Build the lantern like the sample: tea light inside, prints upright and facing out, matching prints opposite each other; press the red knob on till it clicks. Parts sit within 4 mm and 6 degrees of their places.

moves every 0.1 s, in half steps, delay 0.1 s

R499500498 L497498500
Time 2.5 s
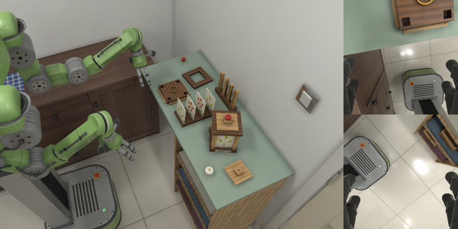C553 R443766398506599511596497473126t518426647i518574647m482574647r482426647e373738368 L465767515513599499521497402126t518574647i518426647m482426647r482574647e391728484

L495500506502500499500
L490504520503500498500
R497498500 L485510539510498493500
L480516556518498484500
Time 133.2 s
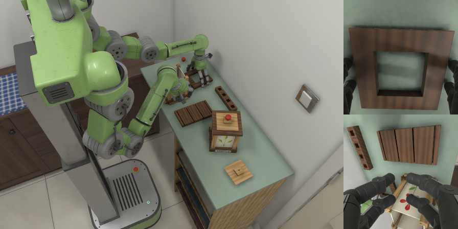C553 R518753468531587539414543473015t518484646i518516646m482516647r482484647e458735389 L541794538500600500552500415126t518577646i518423645m482423645r482577645e473714503

Lt500496501i500505501m500505501r500495501
Lt500496500i500506500m500501500r500499500
Lt500501500i500503501m500503501r500497501
Lt500483505i500529506m500530506r500470506
Lt500463506i500556502m500558502r500441502
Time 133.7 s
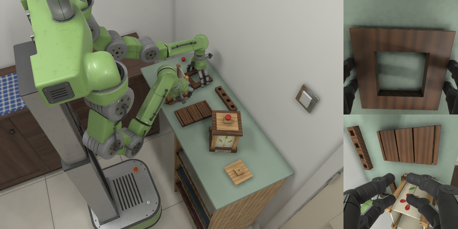C553 R518753468531587539414543473015t518484646i518516646m482516647r482484647e458735389 L541794538500600500552500415126t518574646i518428646m482428646r482573646e473714503

Lt500448503i500576493m500576493r500422493
Lm500575492
L499490498i500575492
L498476497
L498450497e495502496
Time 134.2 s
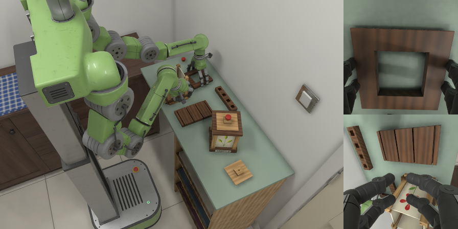C553 R518753468531587539414543473015t518484646i518516646m482516647r482484647e458735389 L541793538501600500552500415125t518571647i518430647m482430647r482571647e473714503

L495424496500502500500e492500496
L494402495500504500500e495494496
L490394493501506502500
L485392487500506503500
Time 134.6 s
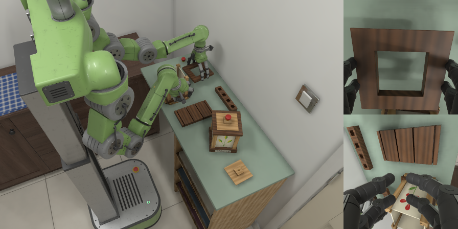C553 R518753468531587539414543473015t518484646i518516646m482516647r482484647e458735388 L540777537501600501550500414125t518571647i518430647m482430647r482571647e471715502

L478392481498506501500
L469396473498506501500
L458404464500506503500
L442422454500506503500
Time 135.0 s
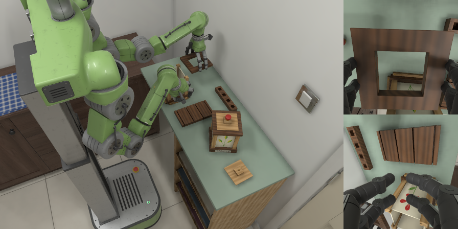C553 R518753468531587539414543473015t518484646i518516646m482516647r482484647e458735388 L535756533501600501547500412125t518571647i518430647m482430647r482571647e468711500

L428448442498506501500
L419474434498506501500
L414492430500506503500
L416508431
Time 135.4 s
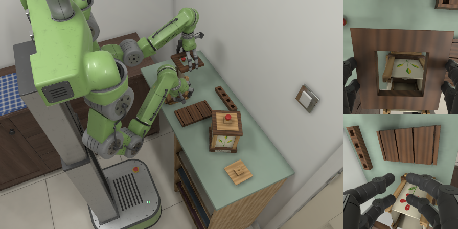C553 R518753468531587539414543473015t518484646i518516646m482516647r482484647e458735388 L521747522501600501543500410125t518571647i518430647m482430647r482571647e456710492

L422516434498504504500
L439522451
Re501502502 L462528471498502501500e453492478
L483524485
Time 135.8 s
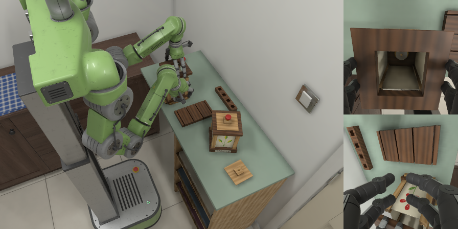C553 R518753468531587539414543473015t518484646i518516646m482516647r482484647e458735388 L507750510501600501541501409125t518571647i518430647m482430647r482571647e440713484

L494512495498500501500
hold
hold
hold
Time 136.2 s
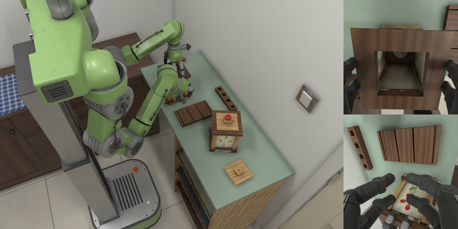C553 R518753468531587539414543473015t518484646i518516646m482516647r482484647e459735389 L506753509500600500541500409125t518571647i518430647m482430647r482571647e437711482

L494500499502500499500
L494500499503502498500
L496502501503502498500
L497502500
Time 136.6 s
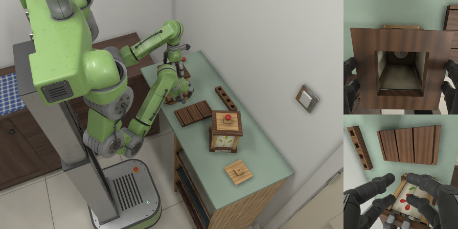C553 R518753468531587539414543473015t518484646i518516646m482516647r482484647e458735389 L505753510501600501540501408125t518571647i518430647m482430647r482571647e436712482

L499504498
L499506498
L499508498
L499508498
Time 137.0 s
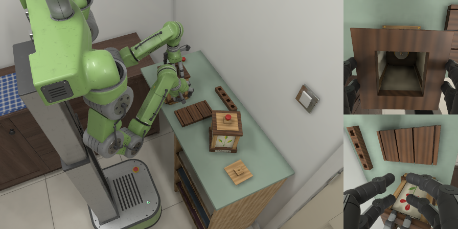C553 R518753468531587539414543473015t518484646i518516646m482516647r482484647e459735389 L505755510501600502540501408125t518571647i518430647m482430647r482571647e435713482

L499510498
L497510500
L497506500
hold
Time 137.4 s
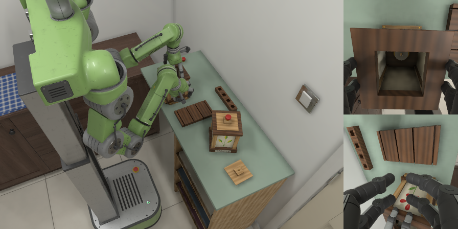C553 R518753468531587539414543473015t518484646i518516646m482516647r482484647e459735389 L505757510501600502540501408125t518571647i518430647m482430647r482571647e435714482

hold
Rt500494500i500506500m500506500r500495500 L499502498t500475504i500540504m500539504r500460504
Rt500488500i500512500m500511500r500489500 Lt500501500i500500501m500500501r500500501
Rt500484500i500516500m500516500r500484500 Li500499500m500499500r500501500
Rt500486500i500515500m500515500r500485500 Lt500501500i500499500m500499500r500501500
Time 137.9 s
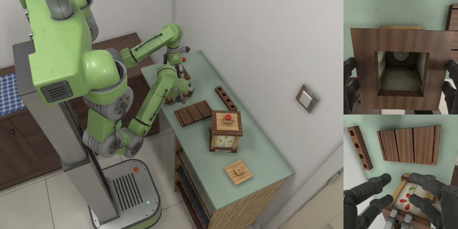C553 R518753468531587539414543473030t518476647i518523646m482523647r482478647e459735389 L506757510502600501540501408126t518573647i518429647m482428647r482573646e435714482

Lt500501500i500499500m500499500r500501500
Lt500502500i500498500m500498500r500501500
Lt500508496i500491496m500492496r500508496
Lt500508495i500491495m500491495r500508495
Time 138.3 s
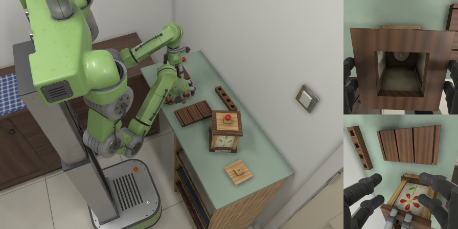C553 R518753468531587539414543473053t518465647i518535646m482535647r482465647e459735389 L505757510501600502540501408126t518576646i518426646m482425646r482575646e435714482

Lr500507496
Lt500502498
hold
hold
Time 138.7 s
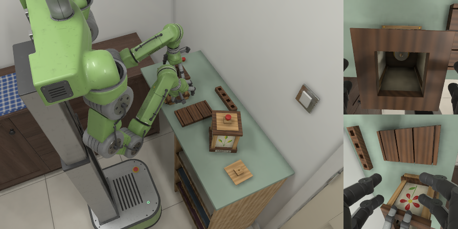C553 R518753468531587539414543473053t518465647i518535646m482535647r482465647e459735389 L505757510501600502540501408126t518583642i518418641m482417642r482583642e435715482

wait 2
R504498492 L497490500
R513494480 L497474502
R527488459497498500500 L494464522503500498500
R541482438493498500500 L489464554508500494500
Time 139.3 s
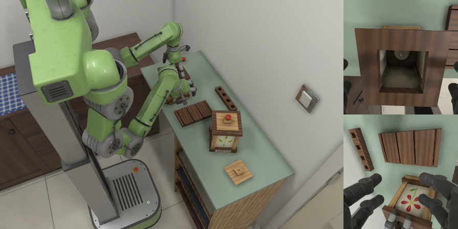C553 R520752465531587539414543473053t518465647i518535646m482535647r482465647e458735388 L505754510502600502540501408126t518583642i518417641m482417641r482583642e435713482

R553478424488498501500 L485472582513500490500
R561478418482498503500 L481482600517498487500
R564478416478496504500 L480488609521498484500
R565476414475496504500 L480490611522498486500
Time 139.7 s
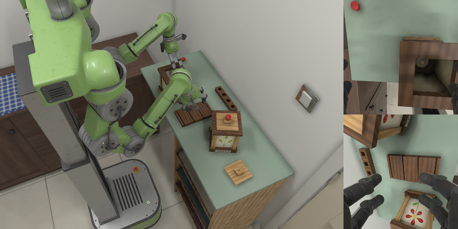C553 R531748450529591531414539467053t518465647i518535646m482535647r482465647e461732389 L503749528509599511541506409126t518583642i518417641m482417641r482583642e435714485

R563474414474498502500 L480490611523498485500e500536523
R563474411476498501500 L478490610523496485500
R561476412477498503500 L478490610522496483500
R564476413475498504500 L480490611522496483500
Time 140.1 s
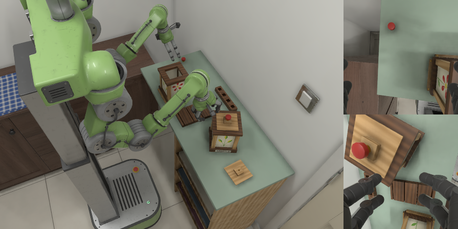C553 R545744432526595517414531460053t518465647i518535646m482535647r482465647e469726391 L499747552519595526544515411126t518583642i518417641m482417641r482583642e434720489

R564480413474498502500 L479500607521496484500
R566486412474500502500 L481512600520496487500
R564494413476500501500 L487524578515496491500
R564502413476500501500 L493532546
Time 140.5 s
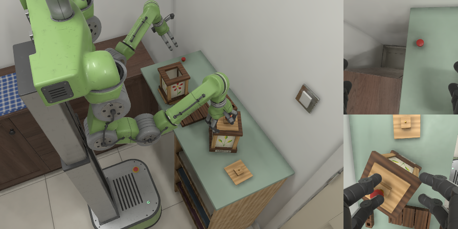C553 R558740413523597500413521454053t518465647i518535646m482535647r482465647e478717392 L496748574528588538548522415126t518583642i518417641m482417641r482583642e434724495

R563516414476500501500 L496526518
R561530415476502501500 L497514502
R556548422474502500500
R549566429474502500500 L498498497502500499500
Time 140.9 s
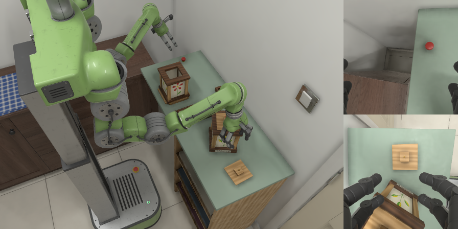C553 R571745396521596484413511452053t518465647i518535646m482535647r482465647e487714391 L495753578528587540549523416126t518583642i518417641m482417641r482583642e433725496

R539582445476502498500
R530594460477502500500 L499500498
R520600474480502500500
R512600486486500498500
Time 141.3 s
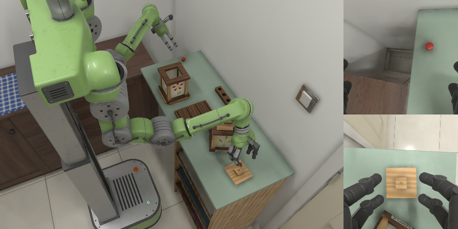C553 R579762384519593468412502452053t518465647i518535646m482535647r482465647e492719390 L495753578529587541549523416126t518583642i518417641m482417641r482583642e433726496

R505586494492500496500
R502564499
R500536500498500497500
hold
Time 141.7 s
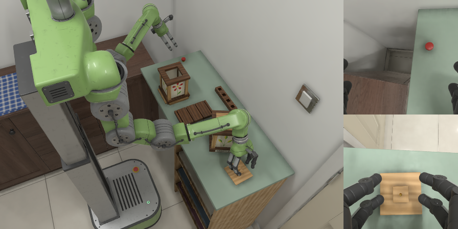C553 R581777383520591463412500452053t518465647i518535646m482535647r482465647e492725391 L495753578529587540549523416126t518583642i518417641m482417641r482583642e433726496

hold
hold
hold
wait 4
R499512498
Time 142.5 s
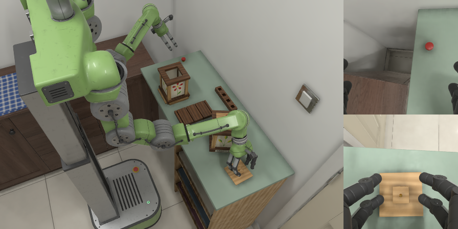C553 R581778383520591463412500452053t518465647i518535646m482535647r482465647e492725391 L495753578529587540549523416126t518583642i518417641m482417641r482583642e433726496

R499524498
R499536498
R500538500 L499500498
R497536500
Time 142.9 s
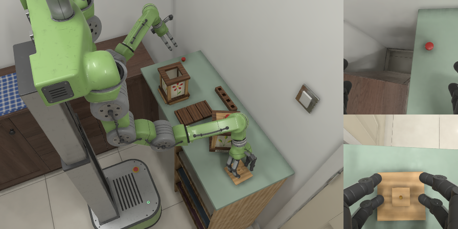C553 R581784383520591463412500452053t518465647i518535646m482535647r482465647e492726391 L495753578529587540549523416126t518583642i518417641m482417641r482583642e433726496

R497528500
R497514500
R499504498 L497498500
hold
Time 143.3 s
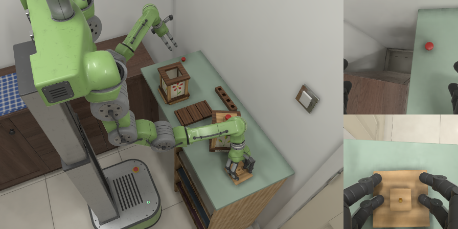C553 R581789383520591463412500452053t518465647i518535646m482535647r482465647e492728391 L495753578529587540549523416126t518583642i518417641m482417641r482583642e433726496

hold
Rt500503500i500498500m500497500r500503500
Rt500508500i500492500m500492500r500509500
Rt500512500i500488500m500488500r500512500
Rt500512500i500488500m500488500r500512500
Rt500504499i500494499m500494499r500507499
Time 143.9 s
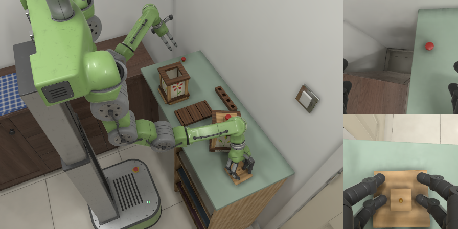C553 R581789383520591463412500452040t518472647i518529646m482529647r482472647e492728391 L495753578529587540549523416126t518583642i518417641m482417641r482583642e433726496

Rt500517494i500476492m500475491r500525491
Rt500528486i500461479m500459478r500541477
Rt500529485i500461477m500455474r500545473
R497496500t500488506i500515507m500498501r500502501
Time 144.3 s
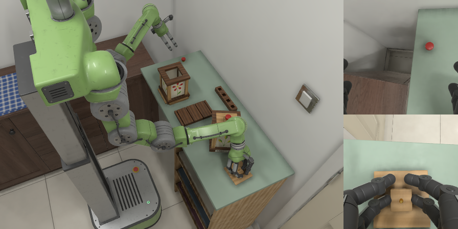C553 R581789383520591463412500452000t518492641i518505640m482522646r482478646e492728391 L495753578529587540549523416126t518583642i518417641m482417641r482583642e433726496

R497482500t500487506m500497501
R499466498
R499452498m500495499
R497446500501502502500m500494499r500505499
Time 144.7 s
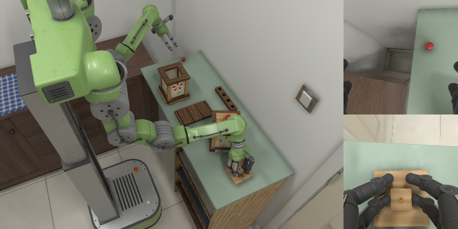C553 R581786383521590463412500452019t518481646i518517646m482523648r482476648e492727391 L495753578529587540549523416126t518583642i518417641m482417641r482583642e433726496

R497442500r500506498
R500442500m500493498r500507498
R499442498
R499442498m500492498r500508498
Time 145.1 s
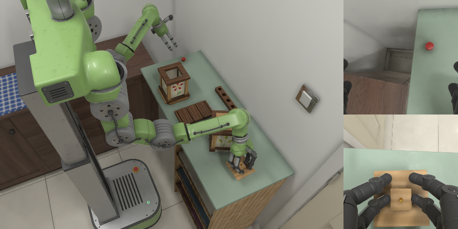C553 R581775383520591463412500453023t518480646i518520646m482523648r482477648e492724391 L495753578529587540549523416126t518583642i518417641m482417641r482583642e433726496

R497442500m500492497
R497442500r500509497
R499442498m500491497
R499442498r500510497
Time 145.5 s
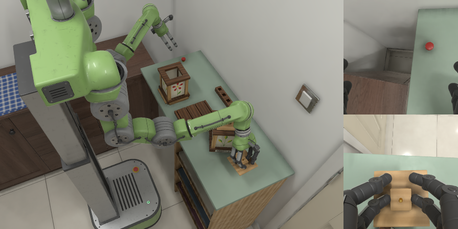C553 R581763383520591463412500453023t518480646i518520646m482523647r482477648e493721391 L495753578529587540549523416126t518583642i518417641m482417641r482583642e433726496

R499442498m500490497r500510497
R499442498m500489497r500511497
R499442498500500500500
R497442500m500488496r500512496
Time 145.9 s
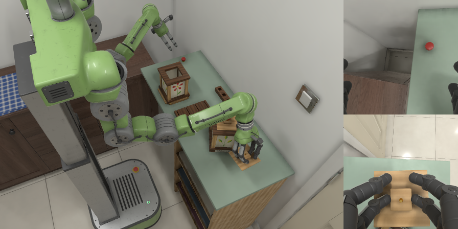C553 R581751383520591463412500453023t518480646i518520646m482523647r482477647e495716391 L495753578529587540549523416126t518583642i518417641m482417641r482583642e433726496

R498440501
R496440505m500487496r500513496
R484440525500496500500
R469446549500490500500r500514496
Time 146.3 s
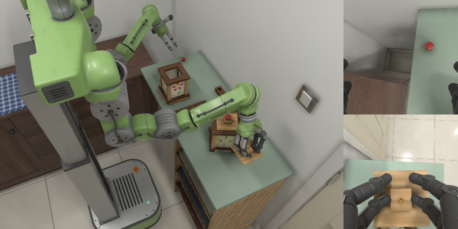C553 R581739383520591463412500453023t518480646i518520647m482523647r482477647e497710392 L495753578529587540549523416126t518583642i518417641m482417641r482583642e433726496

R453464574500482500500m500486495
R445482590500476500500r500515495
R440498596500470500500m500485495
R440504599500466500500
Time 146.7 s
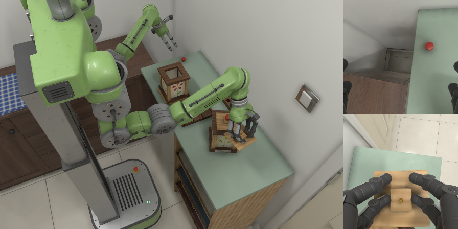C553 R573731397525591465418500443023t518480646i518520646m482522647r482477647e491707396 L495753578529587541549523416126t518583642i518417641m482417641r482583642e433726496

R440506599501462502500m500485495r500516495
R443506597500462503500m500484495
R442506595501462502500r500517494
R440508596501462502500m500483495
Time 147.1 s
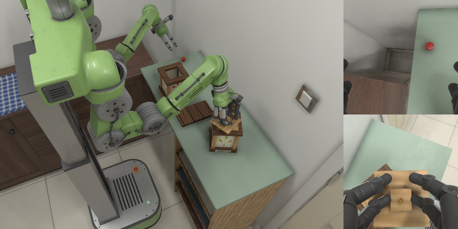C553 R561732418532590472435500424023t518480646i518520647m482522647r482477647e481709399 L495753578529587540549523416126t518583642i518417641m482417641r482583642e433726496

R440506596501462502500r500518494
R443506597500464500500
R443506597502464499500m500482494r500518494
R443506597503462500500r500519494
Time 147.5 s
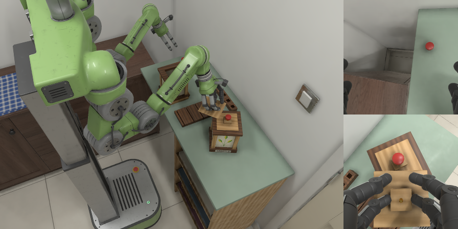C553 R549734438538590481458499409023t518480646i518520647m482522647r482478647e475711402 L495753578529587540549523416126t518583642i518417641m482417641r482583642e433726496

R442504595501462502500m500481494
R444506594501462502500r500519493
R444504594501462502500r500520493
R442504595501462502500m500480493
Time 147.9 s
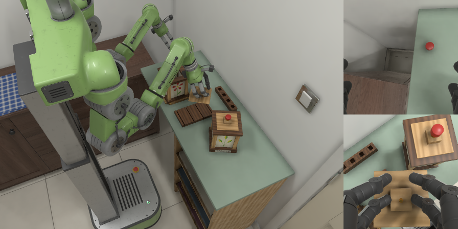C553 R538735459542590492483499401023t518480646i518520647m482522647r482478647e471712407 L495753578529587540549523416126t518583642i518417641m482417641r482583642e433726496

R442504595503462500500
R444506594503462500500m500479493r500521493
R445504595503462500500r500521492
R445504595503462500500m500478492
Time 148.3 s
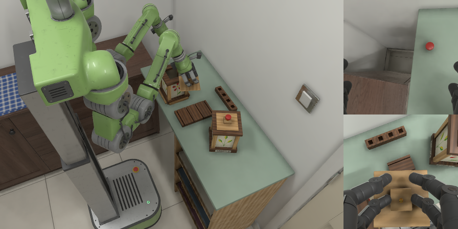C553 R526736479542591504510499400023t518480646i518520647m482522647r482478647e469712414 L495753578529587540549523416126t518583642i518417641m482417641r482583642e433726496

R444506594503464500500r500522492
R445510593503468500500
R450520586501476502500m500477492
R456532574500484500500
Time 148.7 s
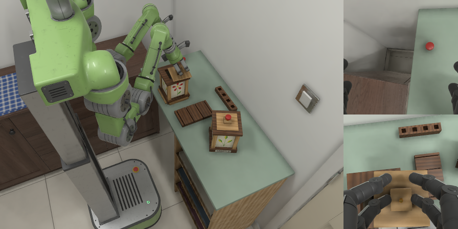C553 R515738500540591514534500406023t518480646i518520647m482522647r482478647e468711423 L495753578529587540549523416126t518583642i518417641m482417641r482583642e433726496

R473538546m500476491r500523491
R487536520503498500500
R497522502r500524491
Rm500476491
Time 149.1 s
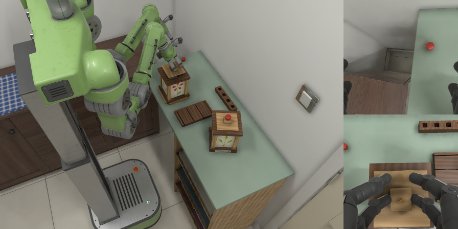C553 R508745511539591516541499409023t518480646i518520647m482522647r482478647e466712429 L495753578529587540549523416126t518583642i518417641m482417641r482583642e433726496

Rm500475490
Rr500525490
hold
Rm500474490
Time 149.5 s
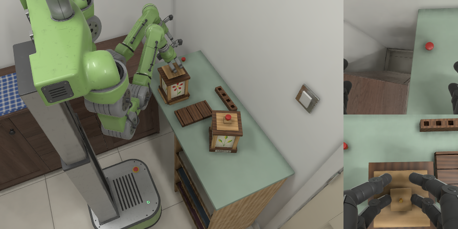C553 R508746511538591517541500409023t518480646i518520647m482522647r482478647e466712429 L495753578529587540549523416126t518583642i518417641m482417641r482583642e433726496

R500498497
R500496497r500526490
Rm500473489
hold
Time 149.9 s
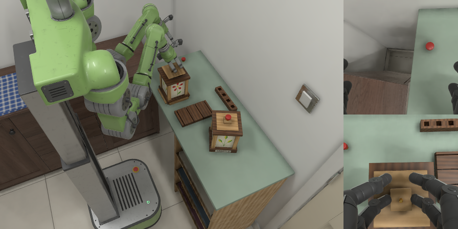C553 R508746511538591517541500409023t518480646i518520647m482522647r482478647e466712429 L495753578529587540549523416126t518583642i518417641m482417641r482583642e433726496

Rr500527489
hold
R500500497m500472488
R502502496r500528489
R502504496498500501500
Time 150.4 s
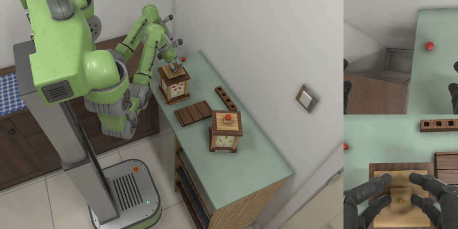C553 R509746512538591517541500409023t518480646i518520647m482522647r482478647e466712429 L495753578529587540549523416126t518583642i518417641m482417641r482583642e433726496

R499506496m500471488r500528488
R498508497r500529488
R498510497m500471487
R498508497
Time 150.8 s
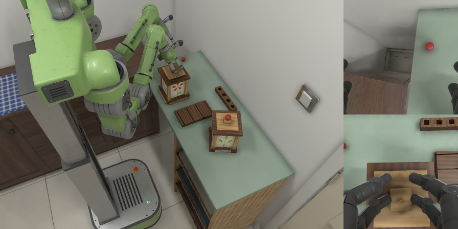C553 R509748511538591516541500409023t518480646i518520647m482522647r482478647e467713429 L495753578529587540549523416126t518583642i518417641m482417641r482583642e433726496

R499508496m500470487
R499506496r500530487
hold
hold
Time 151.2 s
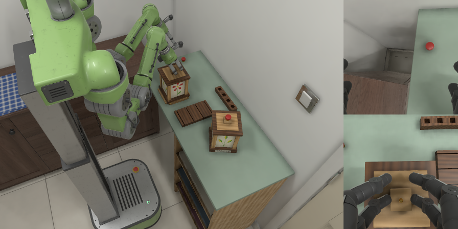C553 R509750511538591516541500409023t518480646i518520647m482522647r482478647e467714429 L495753578529587540549523416126t518583642i518417641m482417641r482583642e433726496

R499498498m500469486
Rr500531486
Rt500494500i500506500m500475488r500525488
Rt500489500i500512500m500481490r500519490
Rm500483490r500517491
Rt500494500i500507500m500485492r500515492
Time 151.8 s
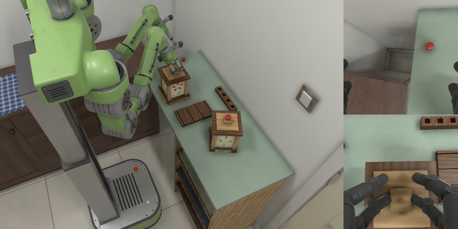C553 R509750511538591516541500409038t518472646i518527647m482522646r482478646e467714429 L495753578529587540549523416126t518583642i518417641m482417641r482583642e433726496

Rm500486493r500514493
Rm500488495r500512495
Rm500489496r500511496
Rm500491497r500509497
Rm500493498r500508498
Rm500494499r500506499
Rm500496500r500505499
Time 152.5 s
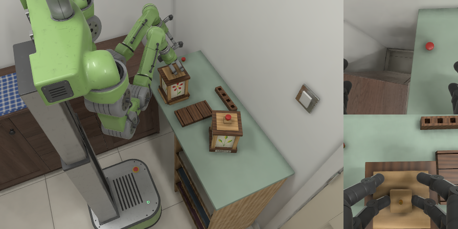C553 R509750511538591516541500409046t518469646i518531647m482523644r482477644e467714429 L495753578529587540549523416126t518583642i518417641m482417641r482583642e433726496

Rm500497500r500503500
Rm500499500r500502500
Rm500500501r500500501
Rm500501501r500499501
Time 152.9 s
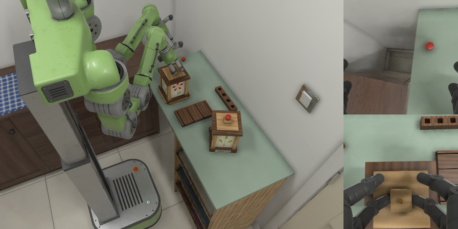C553 R509750511538591516541500409046t518469646i518531647m482524645r482476645e467714429 L495753578529587540549523416126t518583642i518417641m482417641r482583642e433726496

Rt500498500i500502500m500504501r500496501
Rm500506501r500494501
Rm500507501r500493501
Rm500506501r500494501
